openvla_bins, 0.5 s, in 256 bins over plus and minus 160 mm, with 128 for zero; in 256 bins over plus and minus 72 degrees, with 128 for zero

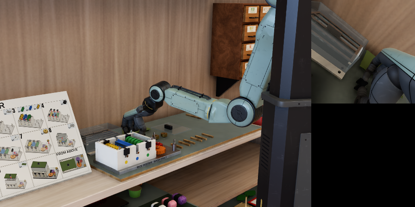R -94 146 1719, -6 95 30, -71 -25 66, 7, tips 22 37 129, 24 72 131, 8 52 81, -13 48 73. Base. Camera 579, 1 -97 -24

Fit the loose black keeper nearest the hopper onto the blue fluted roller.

129 91 118 128 128 128 0 128 128 128 128 128 128 128 129 125 128 129 125 128 128 128
